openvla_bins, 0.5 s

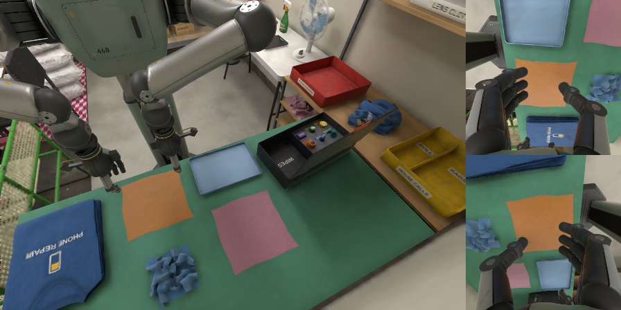R -389 83 698, 0 59 81, -36 -75 55, 52, tips 0 -36 145, 23 34 146, 0 34 146, -23 34 146. L -202 23 746, 0 59 81, 36 76 -55, 52, tips 0 35 145, 23 -34 146, 0 -34 146, -23 -34 146. Base. Camera 820, 0 -59 -81

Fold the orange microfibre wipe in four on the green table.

129 127 128 128 128 128 106 128 128 128 128 128 128 128 128 128 128 128 128 129 127 128 128 128 128 105 128 128 128 128 128 128 128 128 128 128 128 128 139 99 128
